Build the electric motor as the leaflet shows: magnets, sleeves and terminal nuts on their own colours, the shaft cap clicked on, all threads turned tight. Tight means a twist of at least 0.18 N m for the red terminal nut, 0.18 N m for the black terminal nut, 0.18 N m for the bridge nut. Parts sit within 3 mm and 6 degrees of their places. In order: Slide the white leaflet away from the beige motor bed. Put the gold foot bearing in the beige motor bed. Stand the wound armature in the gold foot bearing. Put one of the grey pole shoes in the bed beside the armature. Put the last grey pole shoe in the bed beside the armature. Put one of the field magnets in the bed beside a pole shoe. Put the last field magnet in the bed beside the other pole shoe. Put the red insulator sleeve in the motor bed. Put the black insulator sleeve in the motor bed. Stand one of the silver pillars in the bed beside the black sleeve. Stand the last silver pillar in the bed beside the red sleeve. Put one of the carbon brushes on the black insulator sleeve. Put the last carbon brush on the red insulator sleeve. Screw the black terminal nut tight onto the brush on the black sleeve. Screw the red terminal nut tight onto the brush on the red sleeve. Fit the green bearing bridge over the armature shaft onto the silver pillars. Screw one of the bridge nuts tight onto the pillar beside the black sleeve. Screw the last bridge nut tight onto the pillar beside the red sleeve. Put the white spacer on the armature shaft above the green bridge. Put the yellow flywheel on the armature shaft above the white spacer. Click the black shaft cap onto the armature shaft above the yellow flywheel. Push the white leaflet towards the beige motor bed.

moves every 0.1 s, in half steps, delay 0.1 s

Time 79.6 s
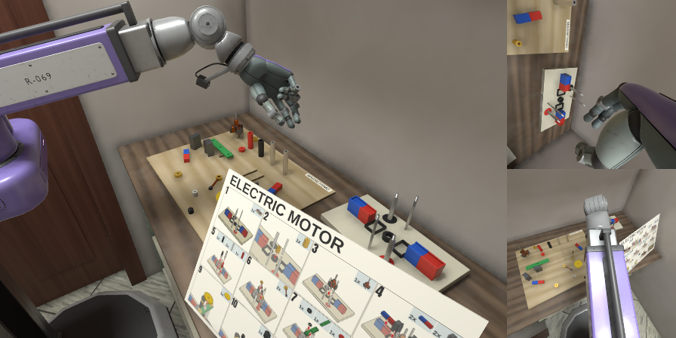C535 R515567388543555428564537567030t515525622i524570623m506570623r492531579l482532570e454530400

R500500520532530512500
R499508535554546516500
R500522541570556519500
R498548542580560517500
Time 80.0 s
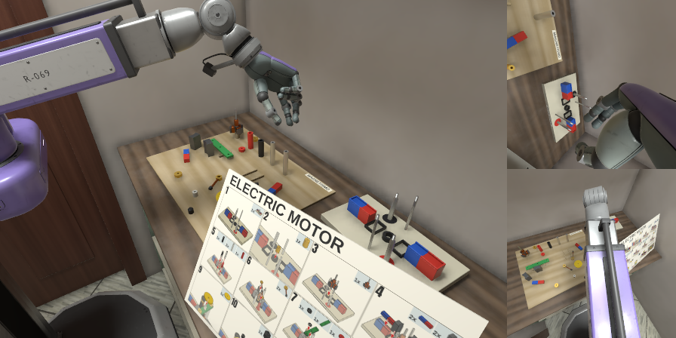C535 R514569393524574437575527560030t515525622i524570623m506570623r492531579l482532570e458527401

R496576542583556514500
R494600533572546508500
R493612525558536503500
R494616519541524500500
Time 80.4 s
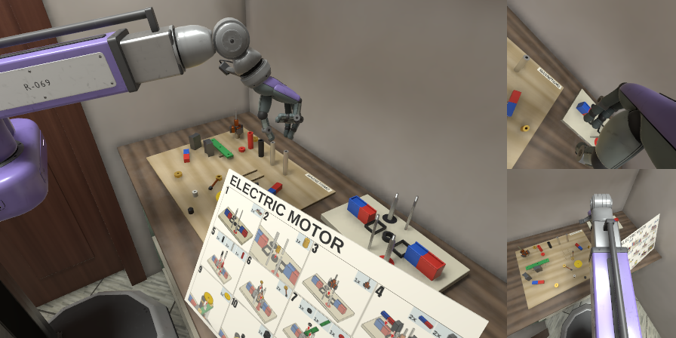C535 R513585402501597477592509539030t515525622i524570623m506570623r492531579l482532570e464533397

R495614513531516498500
R496614509521510498500
R497612506516508499500
R497610504511504498500
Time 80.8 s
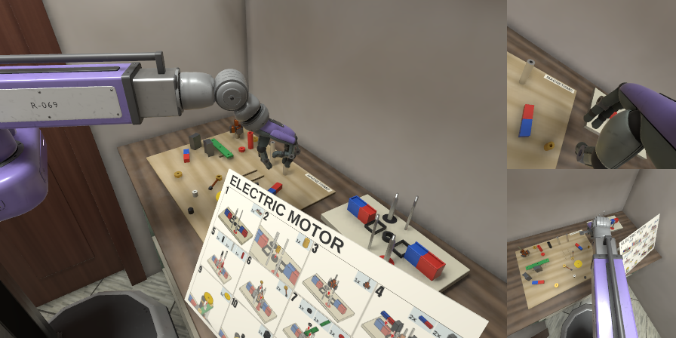C535 R512607405499600496595502530030t515525622i524570623m506570623r492531579l482532570e462552393

R498604502507502497500
R498588500502502498500
R498568500
R498538500
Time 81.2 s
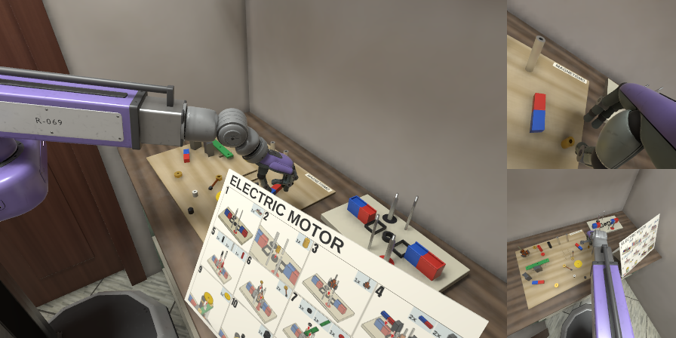C535 R512626406500600500596500528030t515525622i524570623m506570623r492531579l482532570e462569392

hold
hold
hold
R500518498
R500536498t500501500m500498500
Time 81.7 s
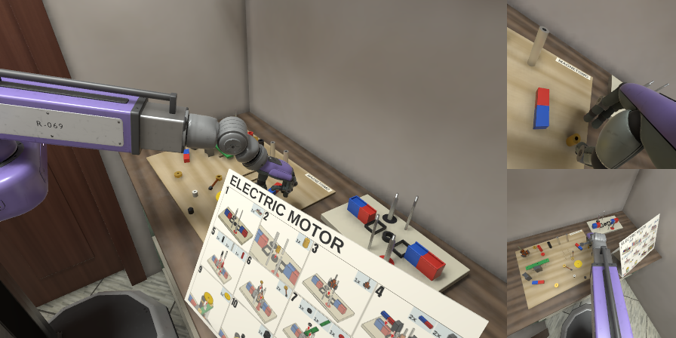C535 R512629406500600500596500528030t515525622i524570623m506570623r492531579l482532570e462573392

R500546498502498500500t500504500i500497500m500495500
R500540498m500495500
R498524498t500504500i500497500m500495500
R498510500t500504500i500497500m500495500
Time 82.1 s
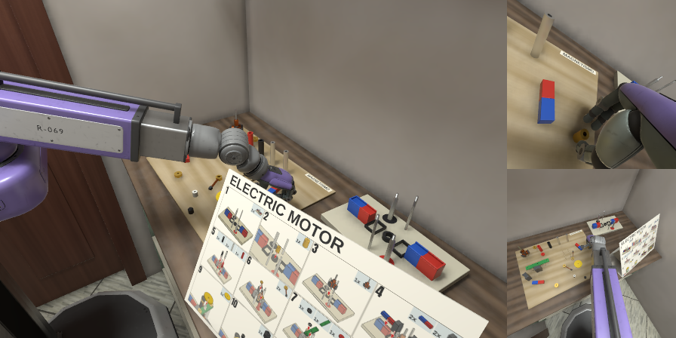C535 R512637406500600500596500529024t515528622i524568623m506566623r492531579l482532570e463580392

R498500500i500497500m500495500
Rt500503500i500497500m500495500
Rt500504500i500497500m500495500
Ri500497500m500495500
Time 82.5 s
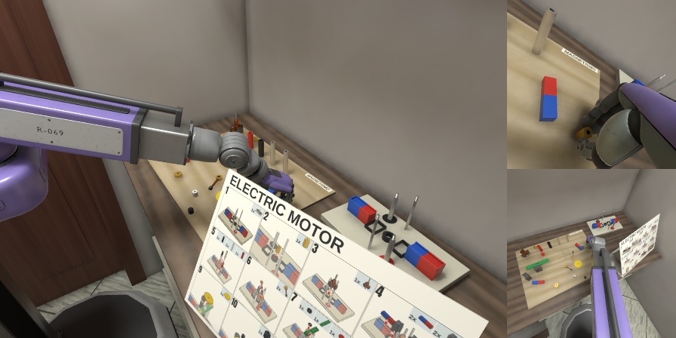C535 R512638406500600501596500529015t515532622i524565623m506560623r492531579l482532570e463581392

Rt500499500i500496500m500499500
Ri500496499
Ri500496499
hold
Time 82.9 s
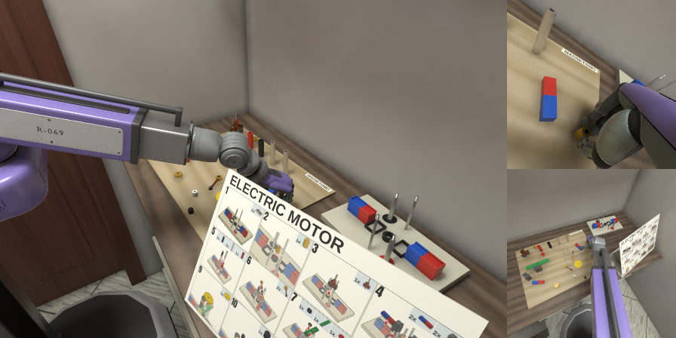C535 R512638406500600501596500529011t515533622i524561622m506557623r492531579l482532570e463581392

Ri500502501
Rt500506499m500497499r500500499l500500499
Rt500508498i499501500m500496498r500499496l501499497
Rt500508498i499498500m500495498l501499496
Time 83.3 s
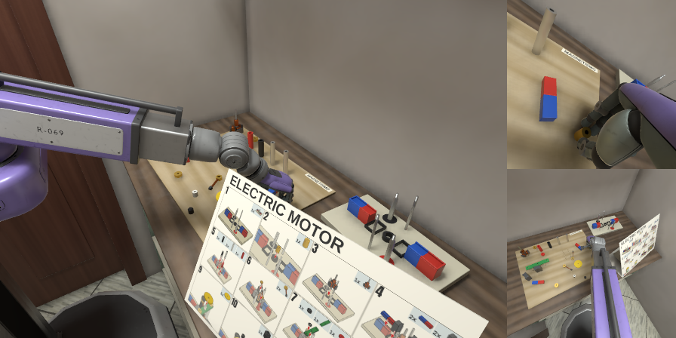C535 R512638406500600501596500529011t515533622i524561623m506557623r492531578l482532570e463581392

Rt501507498i499497499r500499496l502499496
Rt501507497i499495499m500495498r500499496l502500496
Rt501508497r500499496l501500496
Rt500508497i500495499r500499496l501499496
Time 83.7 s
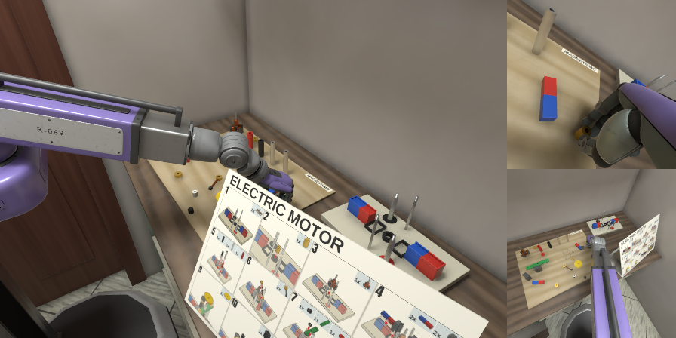C535 R512638406500600501596500529007t516536621i523562623m506555622r492530574l483531565e463581392

Rt500508497i499493498r500499496l501499496
Rm500499500r500499496
Rt501509497i499493498r500499496l500500498
Rr500499496
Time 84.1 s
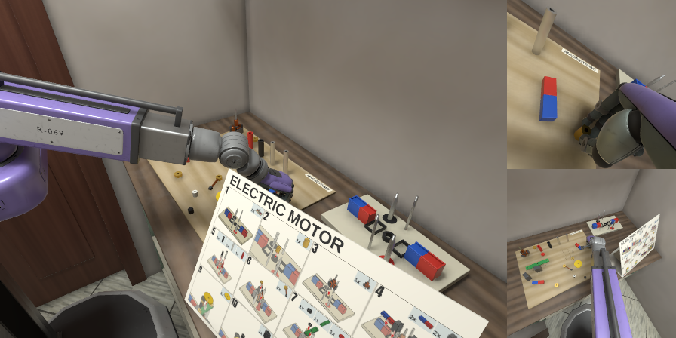C535 R512638406500600501596500529005t515537621i523562623m506553621r492529570l484530560e463581392

R500494500m500498499r500500496l500501499
R500472500t501509497i499492498l500501499
R502448498500502500500r500500497l500501499
R516426491500504500500r500500497
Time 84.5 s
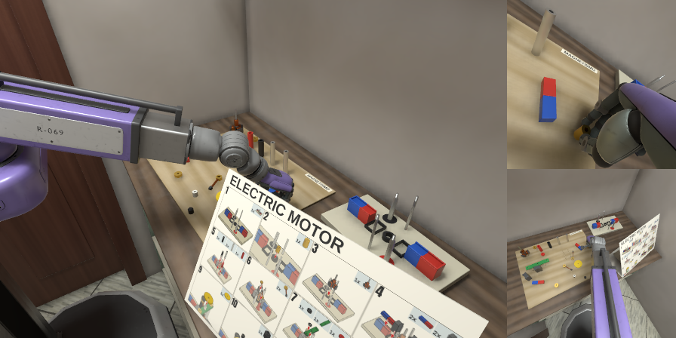C535 R512637406500600501596500529004t515538621i524562622m506553621r492528566l483531557e463580392

R534418482500508500500t501510497
R565428468500516500500i498491498m500498499
R592450455500522500500t502511496m500497499r500501498
R617474443500526500500i498490497
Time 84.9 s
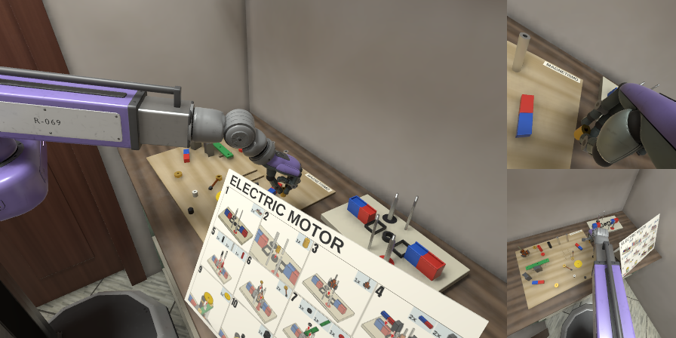C535 R518623403500600501597500524004t515538621i524562623m506552621r492528564l483531556e467568390

R628490437500530498500t502512495i498489497m499496499
R630498435500530498500
R631500433500532498500m500499500
R631500433498532498500
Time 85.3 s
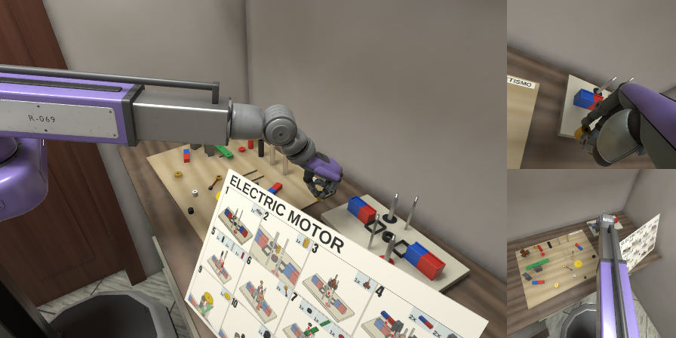C535 R541619392499600501600500505002t515539621i524562623m506550621r492529564l483531556e489566385

R630502435498532498500
R621514440498528498500
R608528447500524498500
R574542463500518498500
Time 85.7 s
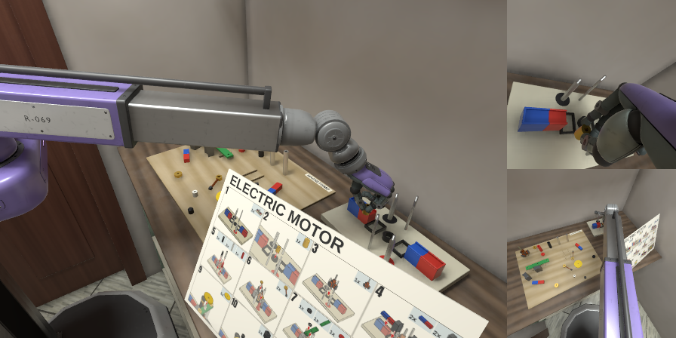C535 R566620379499600501599501485002t514539621i524562623m506550621r492529564l483531556e513567379

R539546479t503511496i498487497m500501501
R512532492498504498500
hold
R498500500
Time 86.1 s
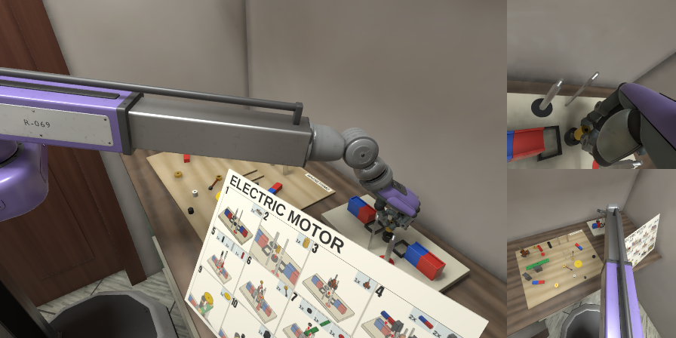C535 R577628374500600501597501477002t514539621i525561623m506550621r492529564l483531556e524574377

hold
Rt504508497i498492498m500503501
R498502500501500496500
R498510498502500492500i497491498
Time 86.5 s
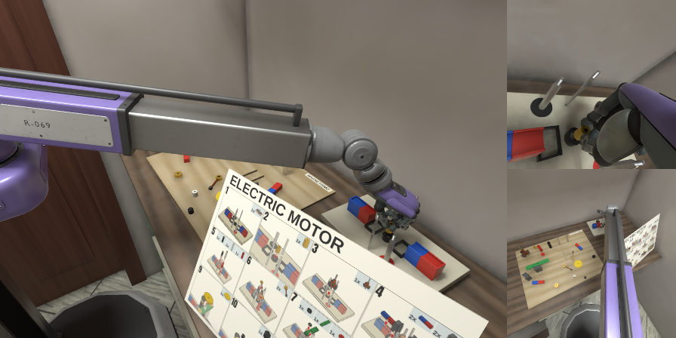C535 R577629374500600501597500477003t515538621i525561623m506551622r492529564l483531556e524575377

R496512497504498491500
hold
hold
hold
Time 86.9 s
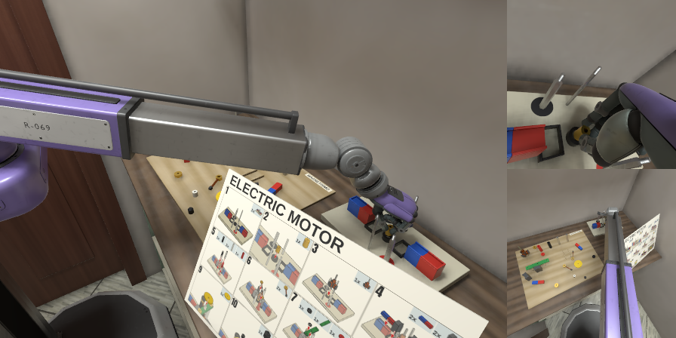C535 R577631374505600503597496478005t515537621i523561623m506552622r492529564l483531556e521577376

hold
hold
R498496502
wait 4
R500500498
R500502498
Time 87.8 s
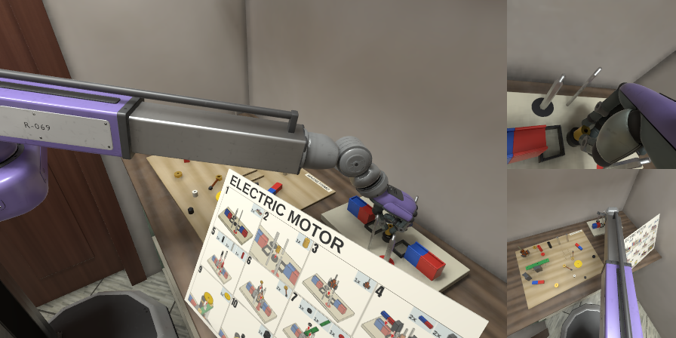C535 R577630374505600503597496478005t515537621i523561623m506553622r492529564l483531556e521577376

R500506498
R500508500
R498510500
R498508500
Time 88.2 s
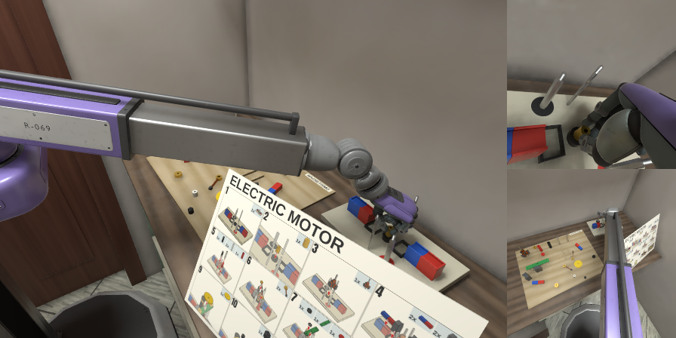C535 R577632374505600503597496478005t515537621i523561623m506553622r492529564l483531556e522579376

R498506500
hold
Rt502510497i499492498
hold
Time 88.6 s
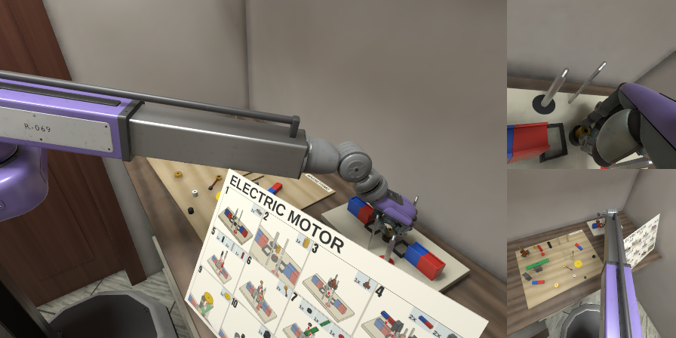C535 R577634374505600503597496478005t515537621i523561623m506553622r492529564l483531556e522580376

hold
R498500500
R498504500t502507498i499494499
R498504500t501502499i500498500r500500499
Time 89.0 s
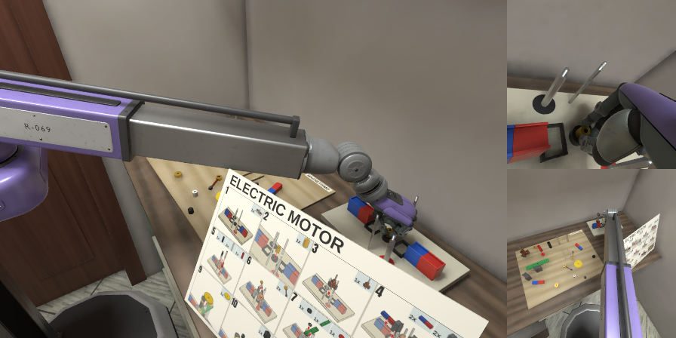C535 R577634374505600503597496478005t515537622i524561623m506553622r492529564l483531556e522580376

Rt500499500i500501500r500500501
Rm500501500r499500500
Ri500501500m500502500r500500499
Rt500499500i500501500m500502500r500500499
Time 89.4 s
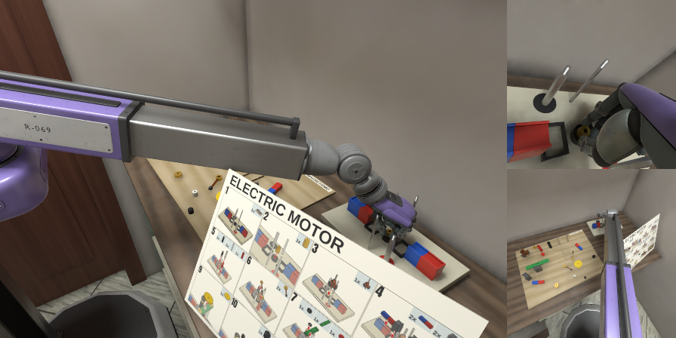C535 R577635374505600503597496478007t515535622i524562623m506553622r492529564l483531557e522581376

Rt500497500i500503500m500504500
Rt500493500i500507500m500509500r500500503l500500504
Rt500492500i500508500m500512500r500499505
Rt500495500i500505500m500510500r499501509l500500509
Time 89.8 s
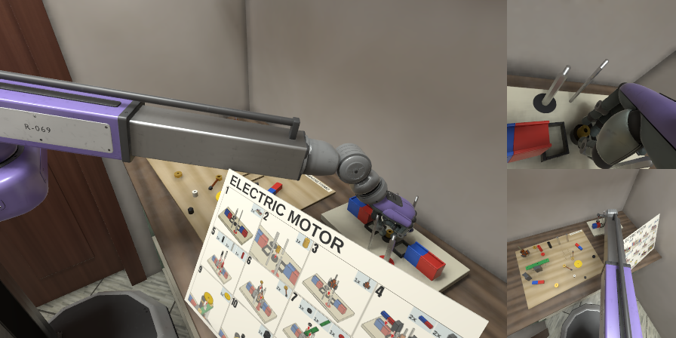C535 R577634374505600503597496478015t515532622i524566623m506558622r493529565l483531557e522581376

Ri500501500l500499507
Ri500498500l500501507
R498484500r500501503l500502505
R498462502r500501503
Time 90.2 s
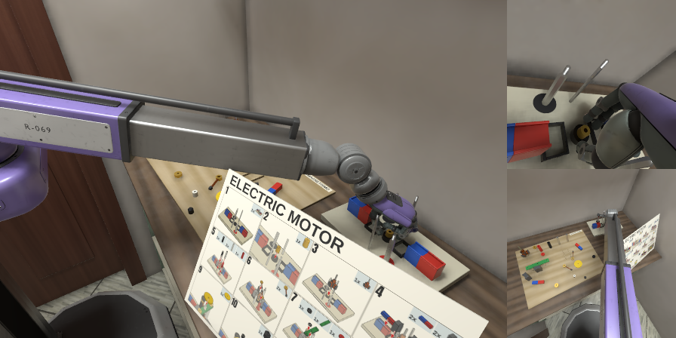C535 R577634374505600503597496478027t515527622i524570623m506568622r492530574l482531566e522581376

R492438509
R484424519r499501501l500500502
R473420534t501496500i500503500m500504500
R464426548500500502500i500504500
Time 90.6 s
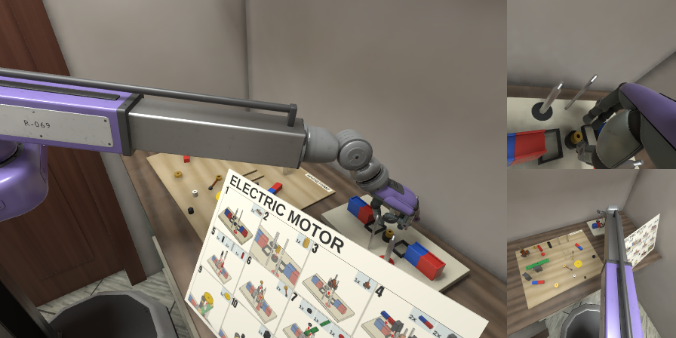C535 R576625376505600503597496478026t514527622i524568623m506568623r492531578l482532569e521573377

R455436563i500503500
R447448573500502502500
R442458580
R438464588
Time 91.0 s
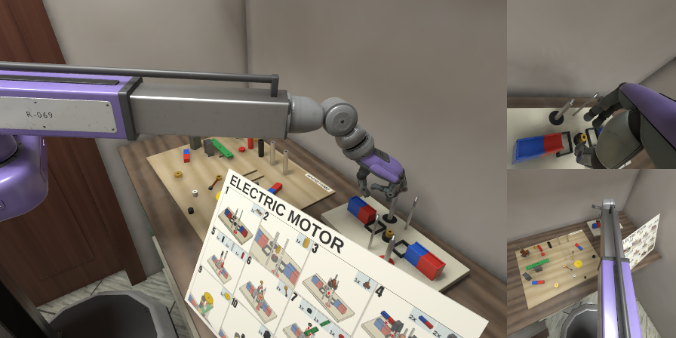C535 R568613387504600502597496478034t515523622i524572623m506572623r491531578l482532570e513562387

R435468594
R431474595500502502500
R431478597
R428482600500502502500
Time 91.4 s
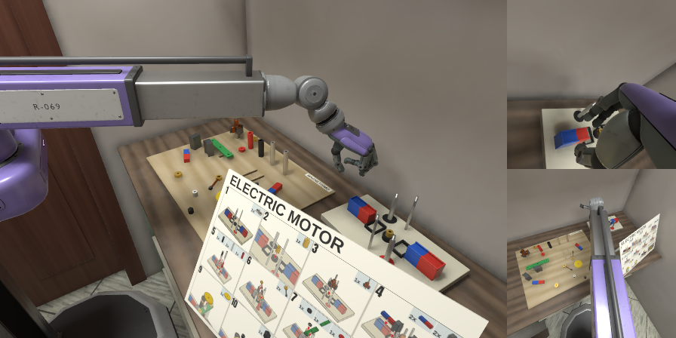C535 R556607404504600502597496477034t515523622i524572623m506572623r491531578l482532570e501557402

R428484602
R425488606
R424490608500502502500
R422494609
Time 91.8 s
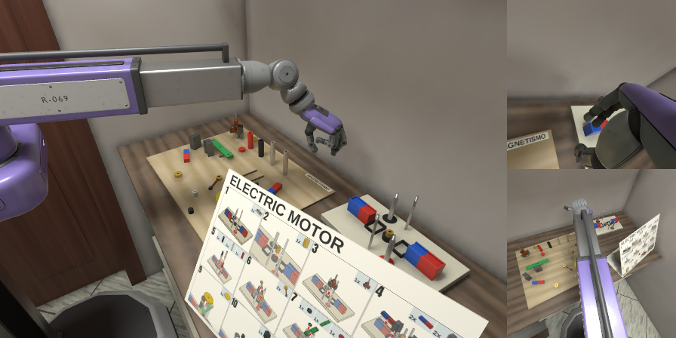C535 R543604424504600502597497476034t515523622i524572623m506572623r491531578l482532570e489554419

R422494611500502502500
R420496611
R420498611502502502500
R419500613
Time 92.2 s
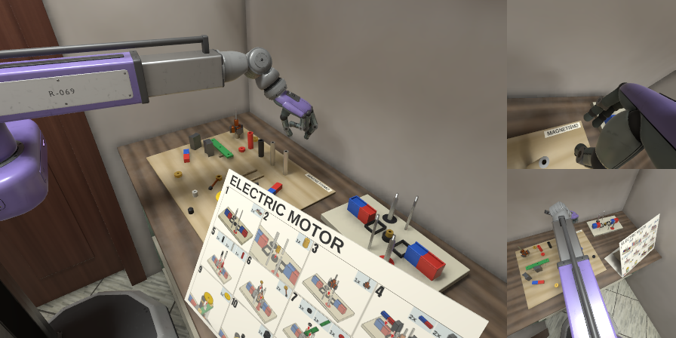C535 R528603445503600501597497474034t515523622i524572623m506572623r491531578l482532570e475553437

R421500613499502504500
R422498611
R422498607
R422498607
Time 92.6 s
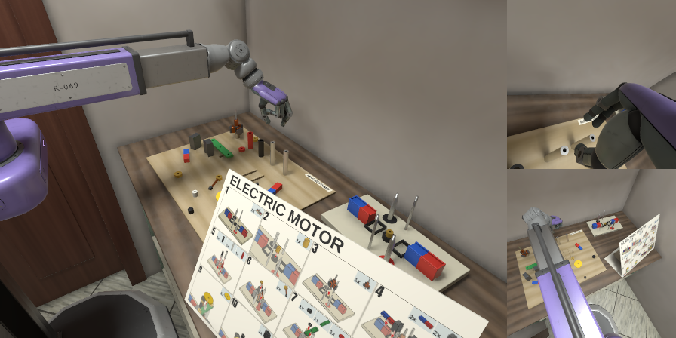C535 R513604467502600500596498473034t515523622i524572623m506572623r491531578l482532570e463553456

R425498606502502502500
R427498604
R430498601
R430498599500500502500
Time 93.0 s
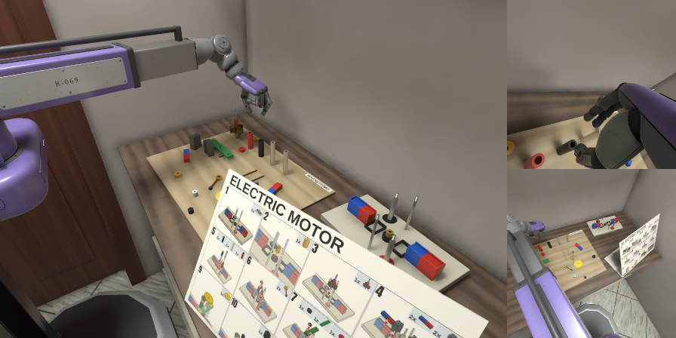C535 R498603488502600500596498472034t515523622i524572623m506572623r491531578l482532570e451553474

R431498595
R433498593500502502500
R442510581
R459532557
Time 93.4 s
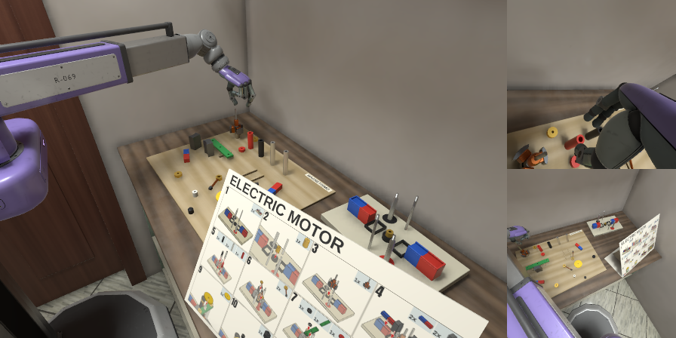C535 R485604507501600500596499471034t515523622i524572623m506572623r491531578l482532570e441553491

R476550532502500502500
R490556512
R498544502
hold
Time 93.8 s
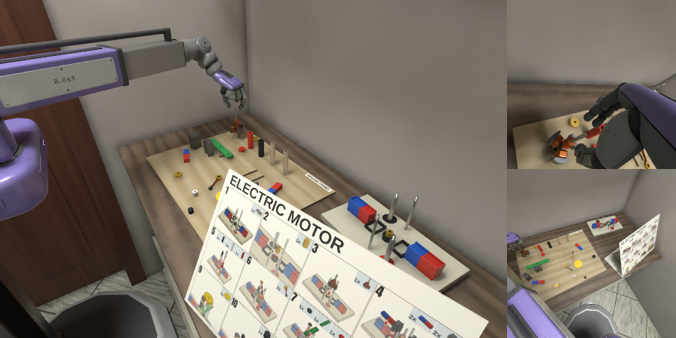C535 R479612515500600500596500470034t515523622i524572623m506572623r491531578l482532570e437559499

hold
R499498496
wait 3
R501498496
hold
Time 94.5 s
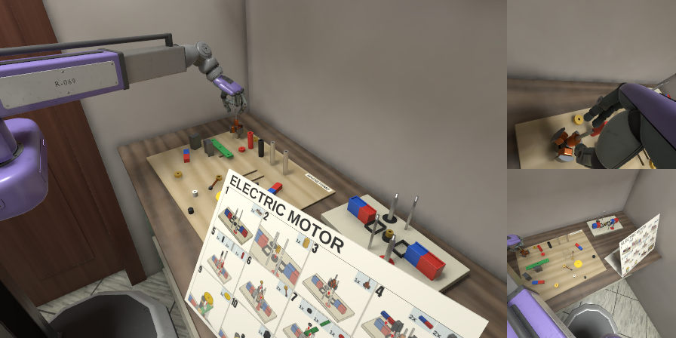C535 R479615515500600500596500471034t515523622i524572623m506572623r491531578l482532570e437562499

R501498496
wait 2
R499512496
R497528493
R497540495
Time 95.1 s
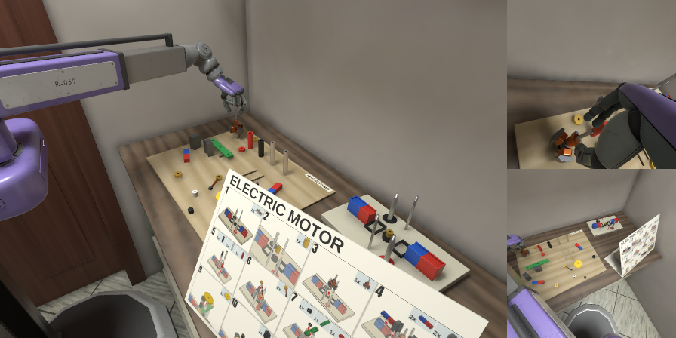C535 R479615515500600500596500471034t515523622i524572623m506572623r491531578l482532570e437563499

R499540496t500503500i500497500m500499500
R500538498t500506500i500494500m500496500
R501532496i500494500
R500518498t500505500i500494500m500496500
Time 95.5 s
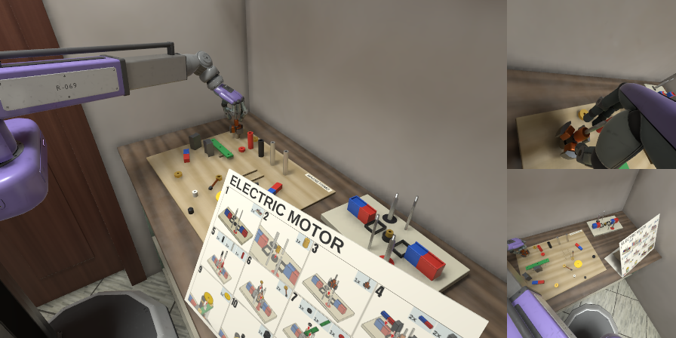C535 R479624514500600500596500471029t515526622i524569623m506571623r491531578l482532570e437570498

Rt500504500i500494499m500496500
Rt500504500i500494499m500496500
R498498498t499504500m500496500
Rt499504500m500496500
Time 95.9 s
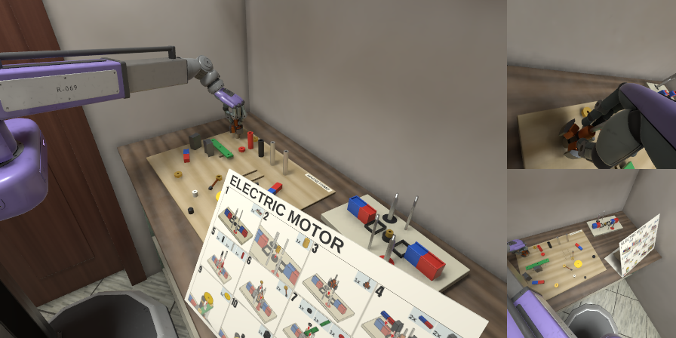C535 R479626514500600500596500471017t516532622i524561622m506565623r491531578l482532570e437572498

Rt500504500i500503501m500496501
Rt500499500m500496501
Rt501504498i499500500m500499499
Rt501511496i499495499m500496497r500499496l501500498
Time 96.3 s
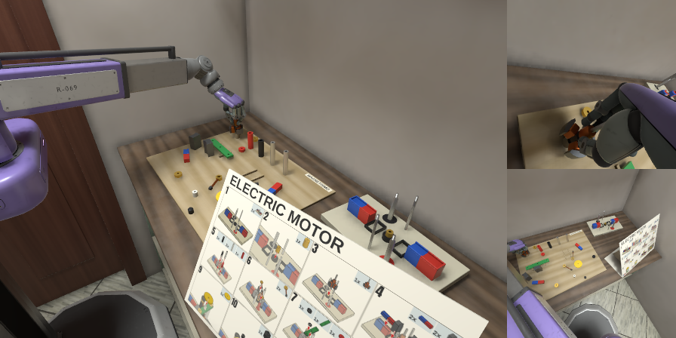C535 R479626514500600500596500471014t515534622i524563623m506562624r491531578l482532570e437572498

Rt501512496l502499496
Rt500508497r501499496
Rt500509497i499495499m500494498r500499496l502499496
Rt501511496i499494498m500493497r500499496l501499496
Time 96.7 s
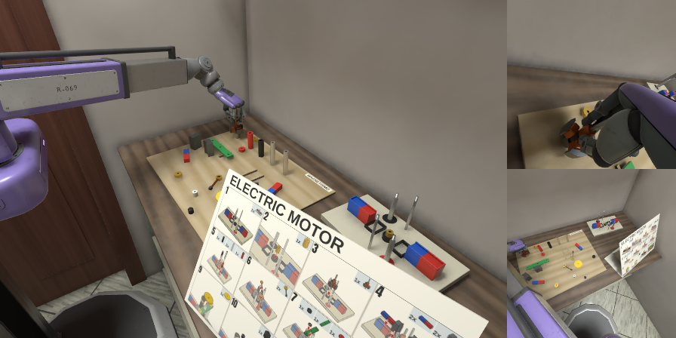C535 R479626514500600500596500471011t515536621i524562623m506562623r491531575l483531566e437572498

Rr500499496l501499496
Rt501513495i499493498m500492497r500499496l501500496
R500482498r500499496
R500458498t501514495m499492497r500499496l500500498
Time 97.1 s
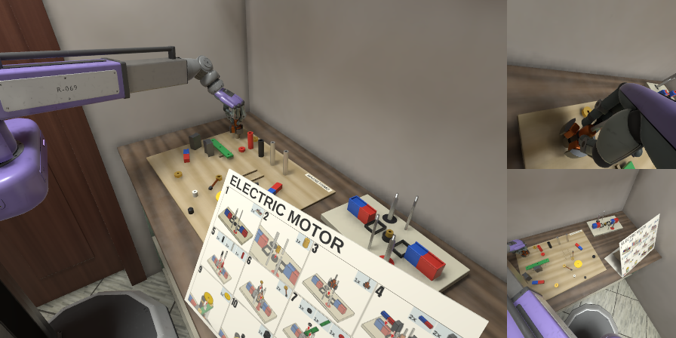C535 R479626514500600500596500471010t515536621i524561622m506562622r492529571l484530561e437572498

R501434494r500499496l500500498
R504418489t501515494i499492498m499491496r500500496
R515420472t501517493i498491498m500490496r500500496l500501499
R532430451l500501499
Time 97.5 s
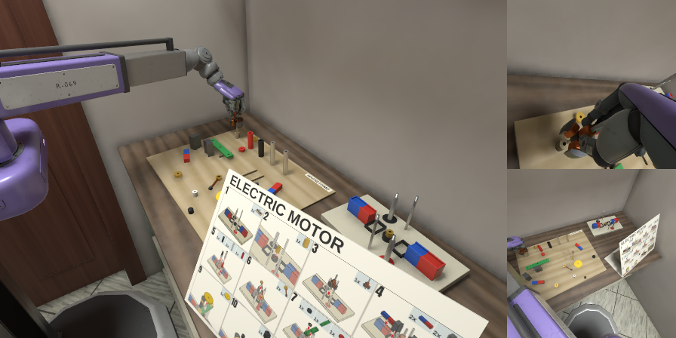C535 R479617514500600500596500471010t515536621i524561622m506561623r492528567l483530558e437564498

R546446431r500500497
R556458419500498500500
R562468412
R562474408
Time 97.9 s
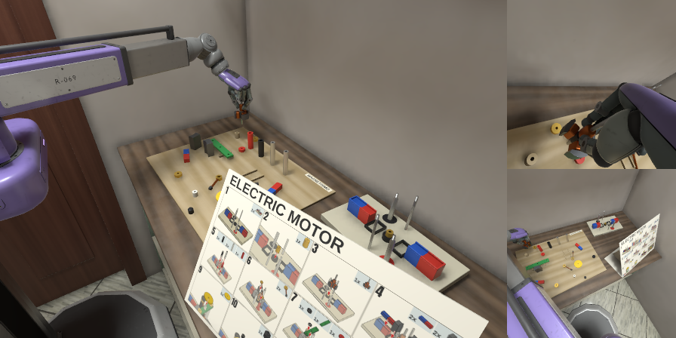C535 R487606503500600500596500471010t515536622i523561623m506561623r492528565l483531556e443554488

R563478404
R566482401
R571484397500498500500
R573486394
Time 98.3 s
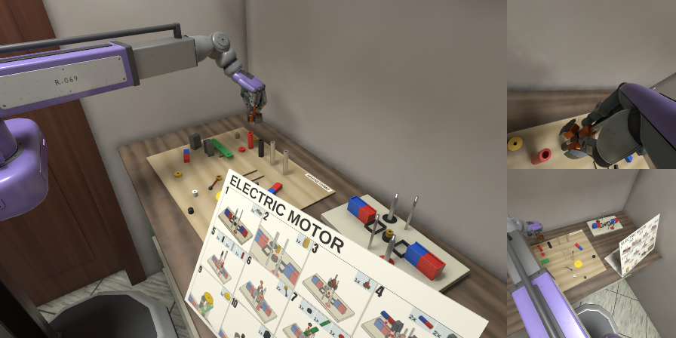C535 R499602485500600500596501472010t515536622i523561623m506561623r492528565l483531556e453551472

R574488392
R574490390
R575492386
R577492386498498498500
